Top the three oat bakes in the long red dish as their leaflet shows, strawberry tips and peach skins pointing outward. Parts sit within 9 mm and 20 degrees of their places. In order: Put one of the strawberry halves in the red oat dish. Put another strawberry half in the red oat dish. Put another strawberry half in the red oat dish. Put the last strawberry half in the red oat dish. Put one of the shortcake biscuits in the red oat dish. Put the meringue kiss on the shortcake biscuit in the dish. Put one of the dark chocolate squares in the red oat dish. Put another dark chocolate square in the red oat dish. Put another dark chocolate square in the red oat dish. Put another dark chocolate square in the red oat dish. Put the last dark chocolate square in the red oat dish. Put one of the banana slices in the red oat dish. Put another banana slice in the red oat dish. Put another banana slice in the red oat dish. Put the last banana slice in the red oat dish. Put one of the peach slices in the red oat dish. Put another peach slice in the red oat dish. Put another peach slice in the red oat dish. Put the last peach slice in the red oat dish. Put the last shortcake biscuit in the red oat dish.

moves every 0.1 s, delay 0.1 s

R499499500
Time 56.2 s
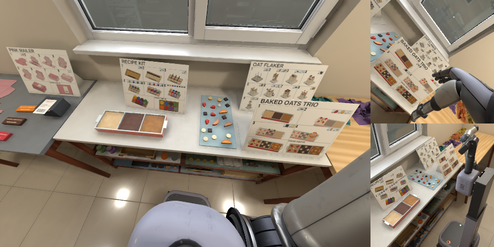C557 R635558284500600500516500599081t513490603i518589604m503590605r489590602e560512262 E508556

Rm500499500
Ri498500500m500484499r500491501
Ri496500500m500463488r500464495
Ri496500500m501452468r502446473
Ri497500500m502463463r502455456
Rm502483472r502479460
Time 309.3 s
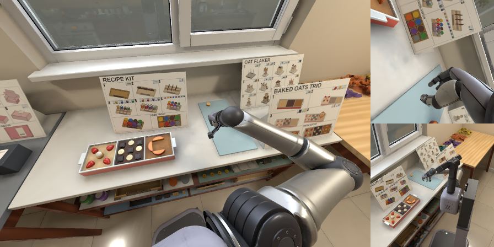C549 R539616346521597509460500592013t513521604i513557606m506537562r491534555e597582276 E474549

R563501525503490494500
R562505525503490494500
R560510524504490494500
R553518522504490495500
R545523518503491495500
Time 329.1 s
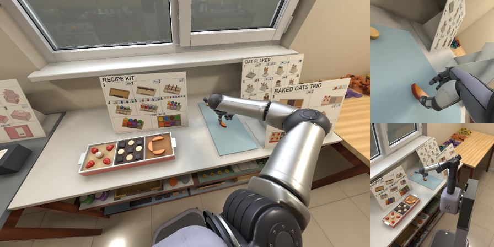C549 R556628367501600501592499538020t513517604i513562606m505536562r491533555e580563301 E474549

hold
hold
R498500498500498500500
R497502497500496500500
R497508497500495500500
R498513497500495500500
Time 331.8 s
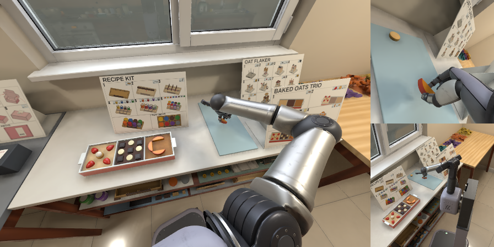C549 R552624364500600500578500562007t512525605i513552606m505537557r491533552e585564297 E474549

R478485489500476500500i501490497m500500498r500501498
R478488489500476500500
R478490489500476500500
R477492489500477500500m500501499r500501499
R477492488500477500500
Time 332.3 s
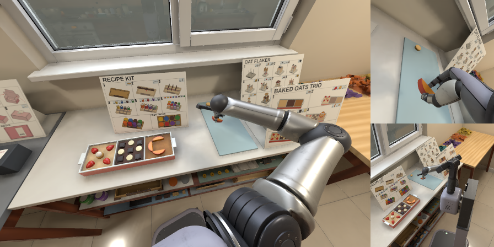C549 R542618360500600500551500586007t513524605i513551606m505537555r491534549e589567292 E474549

R477494488500477500500
R477495488500476500500
R476496489500476501500
R476496489500476501500
R476497488500477500500
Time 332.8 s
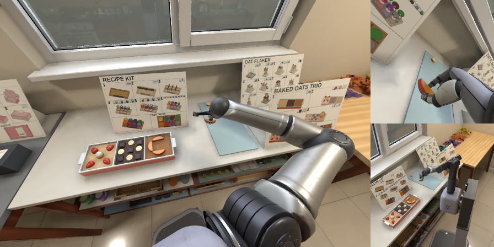C549 R532616355500600500517500598008t513524605i513551606m505538555r491535549e591569289 E474549

R477498488500477500500
R477499488500477500500
R477499489500476500500
R477499489500476500500
R476499488500476500500
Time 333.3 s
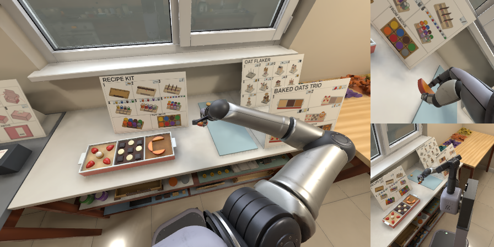C549 R522616351500600500482500598008t513524605i513551606m505538555r491535549e592570288 E474549

R476499488500477501500
R476499488500477501500
R477500489500477500500
R477500489500476500500
R477500489500476500500
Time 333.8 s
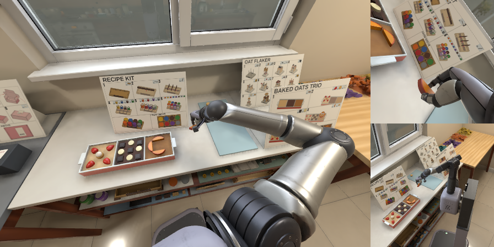C549 R512616346500600500448500585008t513524605i513551606m505538555r491535549e591568290 E474549

R477499488500477500500
R477499488500477500500e493495509
R476499488500477500500e492494510
R476500488500476501500e491492510
R476499489500476501500e487488512
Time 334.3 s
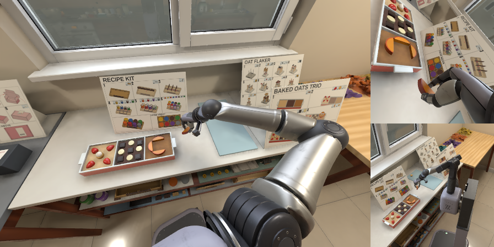C549 R502616341500600500421500562008t513524605i513551606m505538555r491535549e588565294 E474549

R477499489500476500500e488490512
R477499488500477500500e486491513
R477500488500477500500e484491514
R477500488500477500500
R476501489500476500500
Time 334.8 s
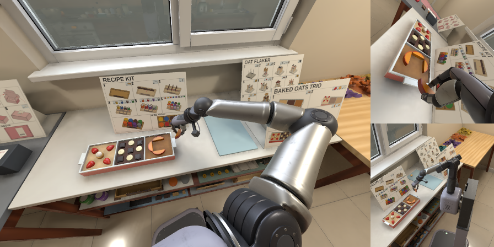C549 R492616336500600500405500530008t513524605i513551606m505538555r491535549e582561299 E474549

R477503488500476500500
R477504488500476500500
R478506488500477500500
R479509490500478501500
R482511491500481501500
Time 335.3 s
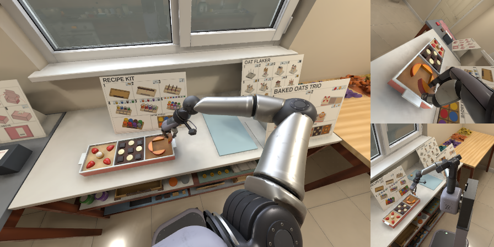C549 R482618331500600500400500494008t513524605i513551606m505538555r491535549e572558306 E474549

R487512494500485500500
R492511495500489500500
R496508497500493500500
hold
hold
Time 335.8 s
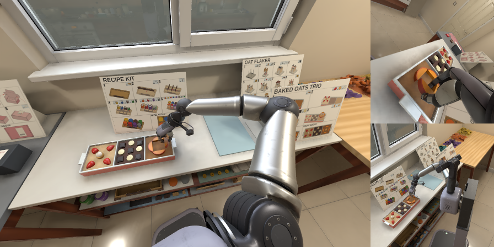C549 R477623329500600500403500475008t513524605i513551606m505538555r491535549e566560311 E474549

hold
R499505500
R499510501
R499515501500500499500
R499514500
R499509499
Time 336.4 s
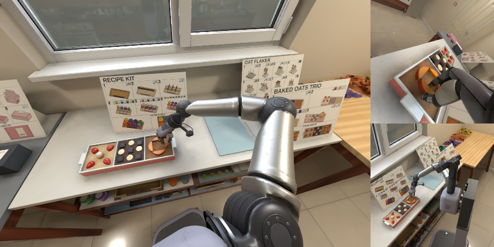C549 R477626330500600500403500474008t513524605i513551606m505538555r491535549e565561312 E474549

R500504499
hold
hold
hold
Rt501507498i501494498
R499499499t500502500i500498500
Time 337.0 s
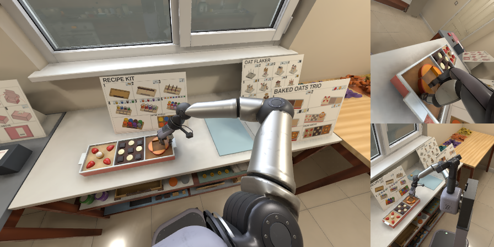C549 R477628330500600500403500474008t513524605i513551606m505538555r491535549e564562312 E474549

R499498499t500499500i500501500
Rt500498500i500502500
Rt500497500i500503500
Rt500496500i499504500
hold
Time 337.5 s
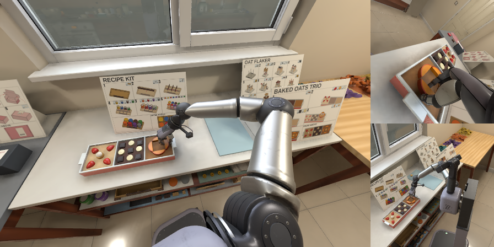C549 R477628330500600500403500474012t513522605i513554606m505538555r491535549e564561312 E474549

hold
Rt500497500
Rt500496500
hold
R500497499
R500494500t500495500
R502485500500502500500
R505476501500504500500
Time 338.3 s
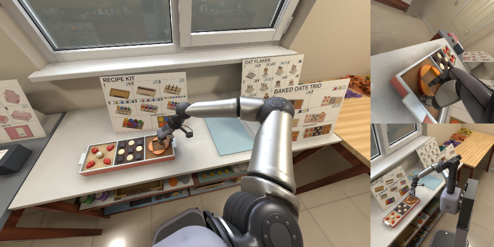C549 R477627330500600500403500474015t513519604i512557606m505538555r491535549e564561312 E474549

R515472506501510500500t501500500i500501499m500500501r500500501e522497487
R527475512501515500500t500504500i500500499m500499504r500499504e531499481
R538483518500520500500t500505500m500500504r500499505e536505477
R543489522500521500500m500501503
R544495524500522500500m500500504r500499503
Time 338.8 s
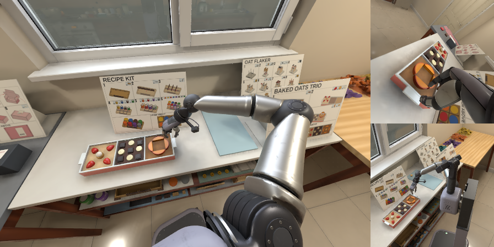C549 R486617334500600500400500490015t513519604i512557605m506537558r491534552e574560306 E474549

R543497526500523500500t500501500m500499503
R541499528500523500500t500501500m500499503
R540499530500523500500r500500501
R539499533500522500500
R538499534500523499500
